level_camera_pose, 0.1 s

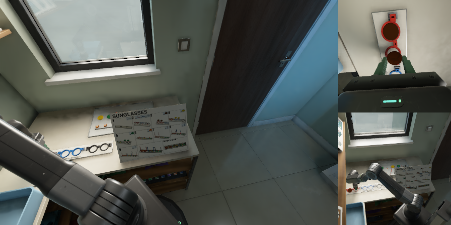R -721 723 387, 0 100 0, -20 0 98, 43. Base. Head -46 45. Camera 777, 0 71 70, 100 0 0
R320681347500600500480500598043 B500500500 E500500

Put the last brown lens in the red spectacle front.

R318684345500600500480500598040
